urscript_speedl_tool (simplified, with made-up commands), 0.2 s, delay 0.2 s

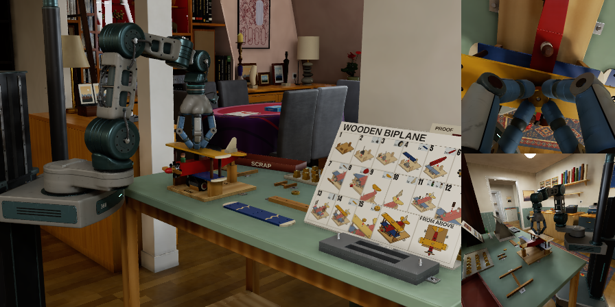R -110 303 1681, 0 100 0, 14 0 -99, 19, tips 0 -19 157, 19 0 157, 0 19 157, -19 0 157. Base. Camera 470, 0 20 98, 100 0 0

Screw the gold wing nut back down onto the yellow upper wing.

speedl(in_tool([-0.001, 0.000, 0.005, 0.00, 0.00, 0.66]), a=5)
rq_move(248)
set_thumb([0.000, 0.000, 0.000])
set_index([0.000, 0.000, 0.000])
set_middle([0.000, 0.000, 0.000])
set_ring([0.000, 0.000, 0.000])
set_base([0.000, 0.000, 0.00])
